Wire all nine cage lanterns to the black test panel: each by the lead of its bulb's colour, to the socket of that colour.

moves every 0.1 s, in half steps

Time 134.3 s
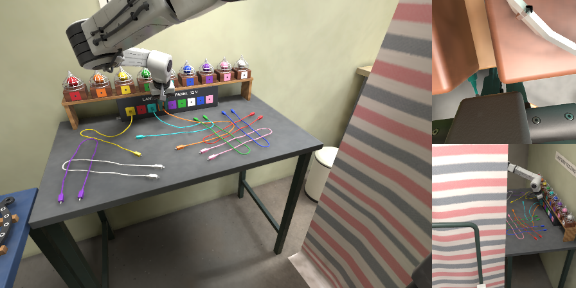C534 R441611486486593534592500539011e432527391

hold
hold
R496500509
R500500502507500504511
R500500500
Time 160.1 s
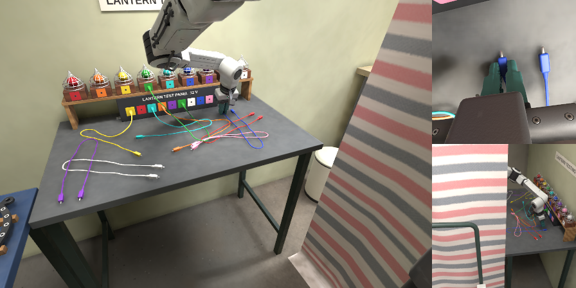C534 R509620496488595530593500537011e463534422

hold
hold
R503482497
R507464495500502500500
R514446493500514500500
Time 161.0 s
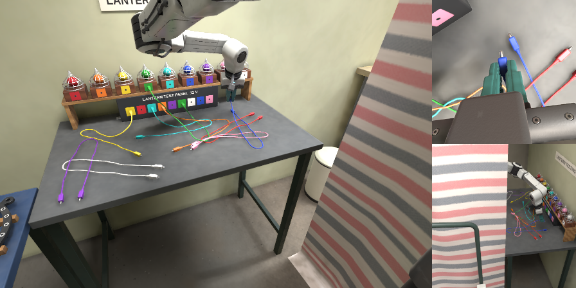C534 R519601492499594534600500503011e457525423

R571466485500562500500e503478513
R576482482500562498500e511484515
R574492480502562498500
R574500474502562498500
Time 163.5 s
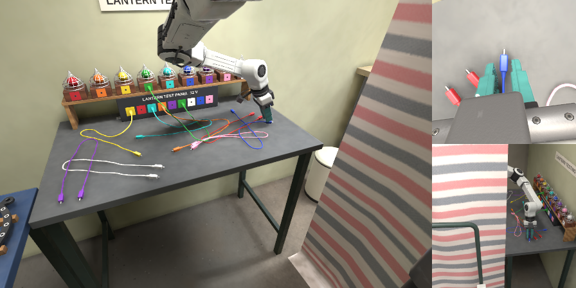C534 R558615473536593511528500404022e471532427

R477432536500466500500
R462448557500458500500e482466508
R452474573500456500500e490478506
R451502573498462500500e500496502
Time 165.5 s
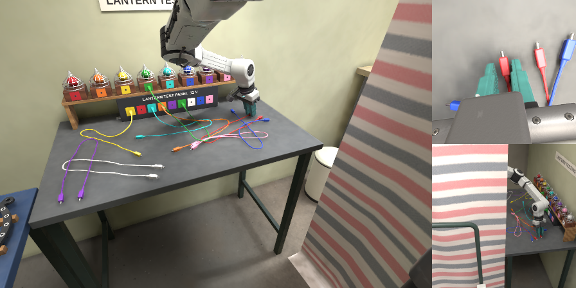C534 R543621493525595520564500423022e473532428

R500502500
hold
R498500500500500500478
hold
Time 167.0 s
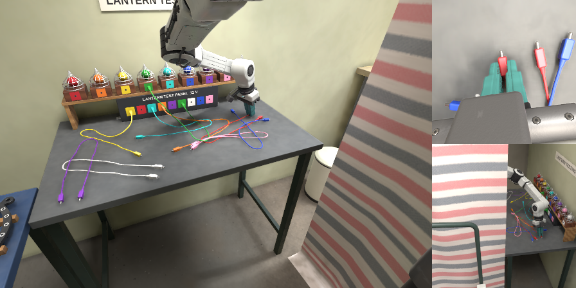C534 R543621493525595521564500423011e473533428

R498462502500498500500e488474509
R491438504500494500500
R479420501500488500500
R454408494500482498500
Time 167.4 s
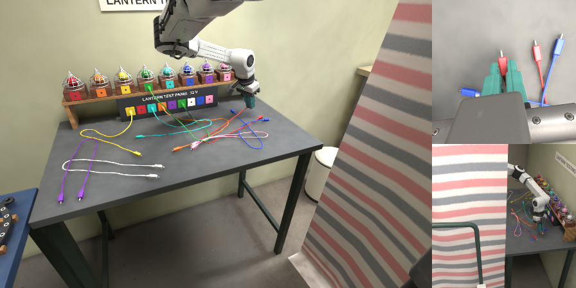C534 R541609493524595522567500426011e467525429

R427408485498476498500e420446473
R404424478499472496500e409452457
R391446473499470496500e411466443
R382464469499466496500e413478431
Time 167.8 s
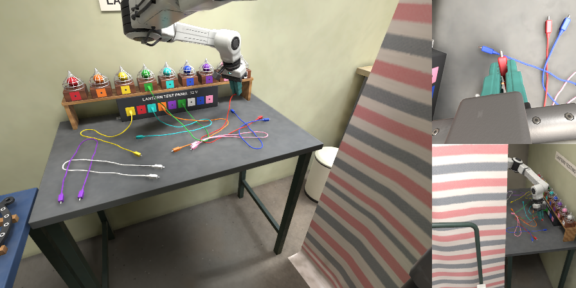C534 R522592489522594527580498441011e449516420

R380474468499464496500e421484424
R378480468499464496500e427486418
R379482466499464496500e435488415
R379484464501462496500e441486415
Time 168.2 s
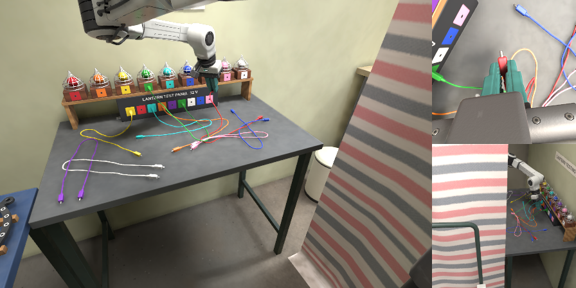C534 R496588482517593532593495464011e433513403

R379484464501462496500
R379482464501462496500
R379484464501462496500
R379486464500464498500e469486419
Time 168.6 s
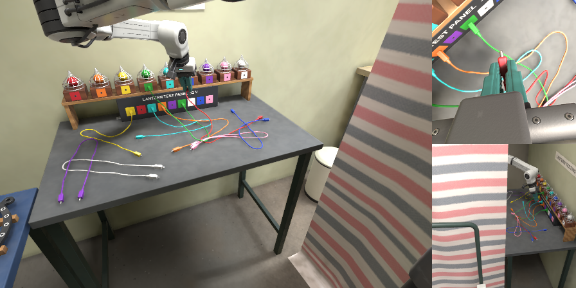C534 R469584474510592537599492492011e423511383

R379488464500464498500e475484422
R377490466503464497500e480490424
R376494470503466497500e486498427
R372500477502468498500e493502443
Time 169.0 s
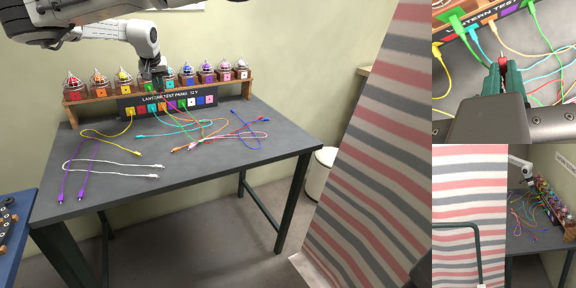C534 R443582467502592540598490518011e418509366

R376512486502470498500e498510463
R394542498502474498500e506528485
R421572513502478498500e512544509
R463590528
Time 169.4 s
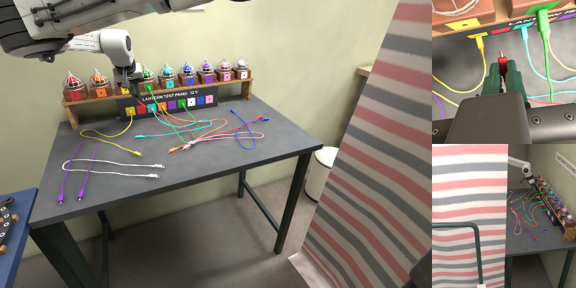C534 R420591466496591541592487537011e419515363

R495592540
R511580540
R515562532500500502500
R515540514
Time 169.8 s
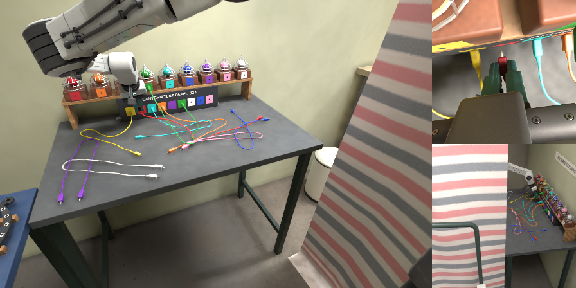C534 R420608474495591541592488538011e425525372

R513524495e504506501
R509510490
hold
hold
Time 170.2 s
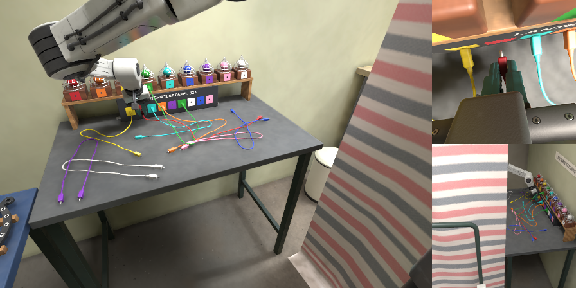C534 R422611473495591541592488538011e425526372

hold
hold
hold
R496498507
R495498513
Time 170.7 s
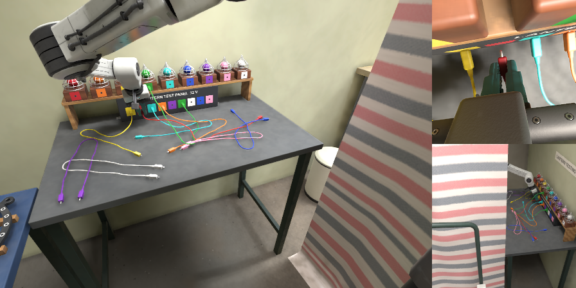C534 R421611474495591541592488538011e425526373

R495500513
R498500510
R496500509
R496498509
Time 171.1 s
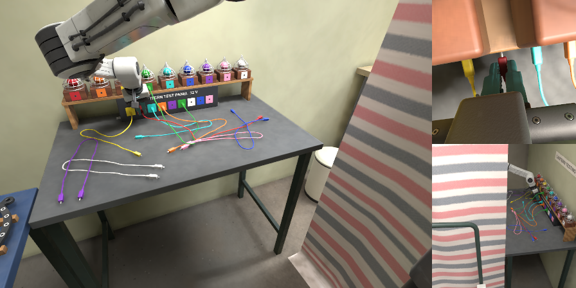C534 R421611476495591540592488538011e426527375

R495498513
R492498519
R491498521
R491500521
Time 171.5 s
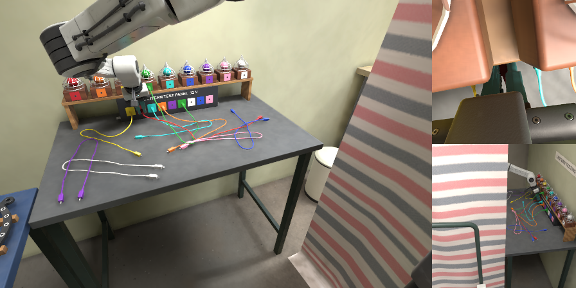C534 R420611477496592539592488538011e427527378

hold
R492500519
hold
hold
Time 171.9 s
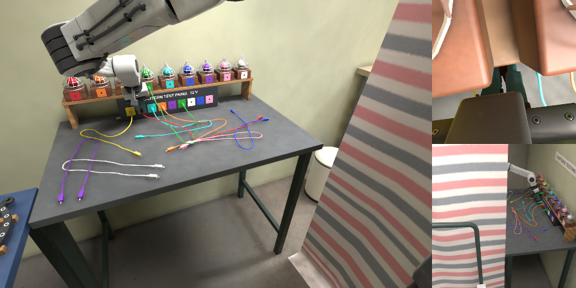C534 R420611477496593538591488539011e427527378

hold
R496500509
R500500502507500504511
hold
R500500502
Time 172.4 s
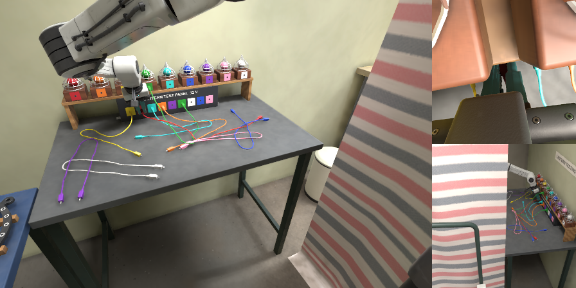C534 R420611477495592540592488538012e427527377

hold
hold
hold
hold
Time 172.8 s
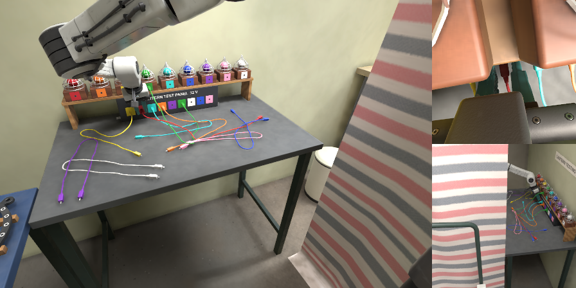C534 R420611478495591541592488538022e427527377

hold
R504484491
R506468481500498500500e483476478
R510460463500488500500e477468464
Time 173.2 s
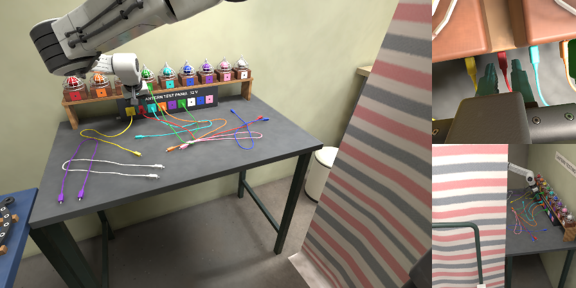C534 R421606475494591541591488540022e425525374

R515462450500476502500e477468456
R517472444498460502500e484476463
R515486444495446503500
R512494445495438503500
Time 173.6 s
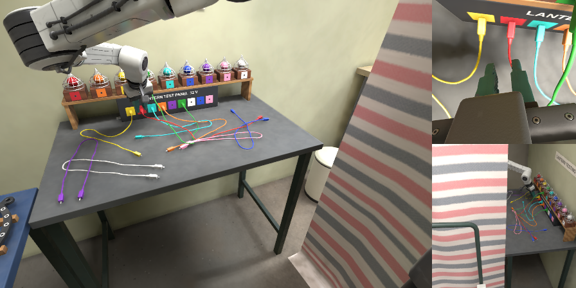C534 R424602463480592535574491567022e421520366

R510496447495436503500
R510498449493436503500e504510501
R507498450493436503500
R506500448494436501500
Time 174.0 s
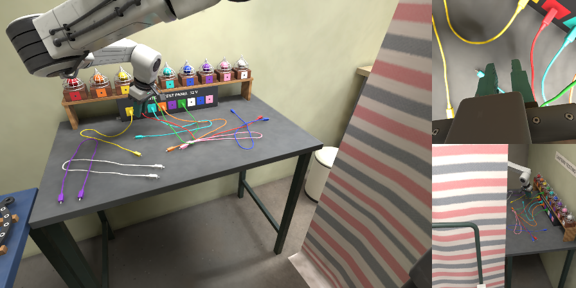C534 R426601452466592518536495593022e422523365

R506504448494436499500
R503514451494440501500e511524505
R501524459494446501500e513526507
R499532469496456499500e514528509
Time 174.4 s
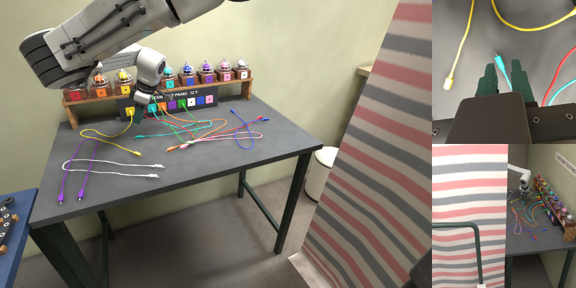C534 R426605442462593499494498600022e425528365

R501534480496464499500
R500532490498476500500
R499526496498486500500
R498514498
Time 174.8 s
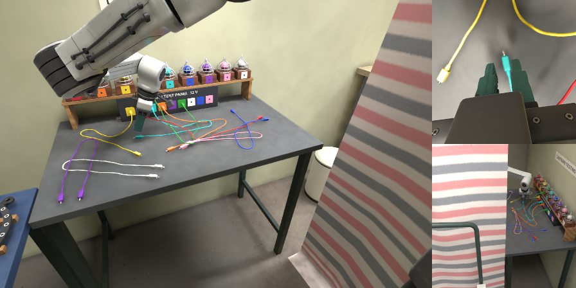C534 R426611440463593491478500598022e428534367

hold
hold
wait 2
R500512500500498498500
R502524502501496496500
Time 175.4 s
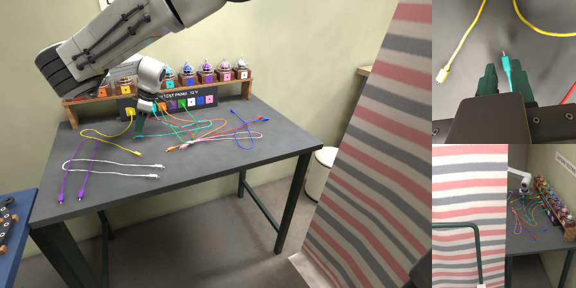C534 R426612440464593491478500597022e428535367

R502534502501496494500
R502534502503498495500
R502528500
R502520500
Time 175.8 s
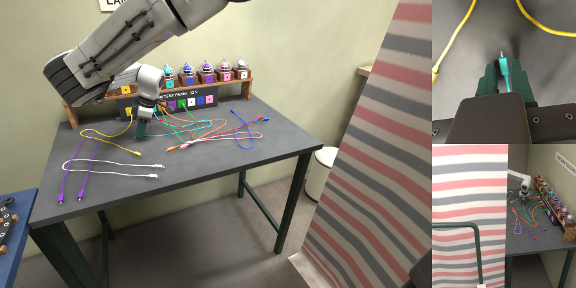C534 R426619440467594492476500597022e431538367

hold
R500502500
hold
R500500500500500500478
hold
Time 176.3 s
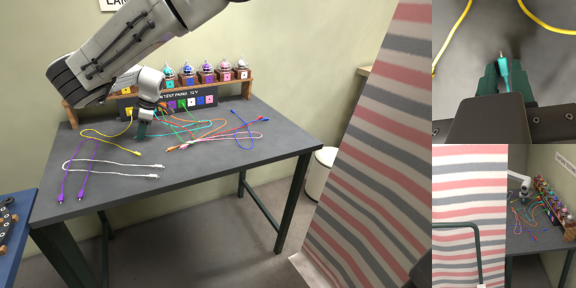C534 R426621441467594492476500597022e431539367

hold
hold
hold
hold
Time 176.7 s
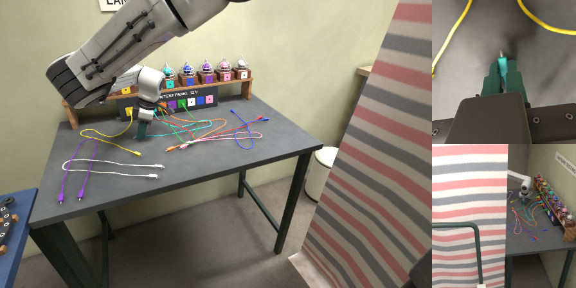C534 R426621441467594492476500597011e431539368

hold
hold
R500482500e493488503
R502462502500502500500e487478501
R505442505500514500500e480466497
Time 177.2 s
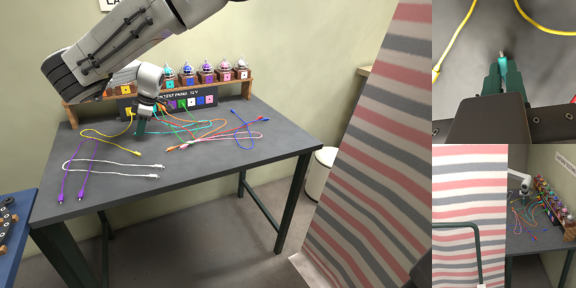C534 R427615441467594493478500597011e430537368

R508428510500528500500
R509416516500544502500
R512412521500554502500
R518416527500560502500e472436498
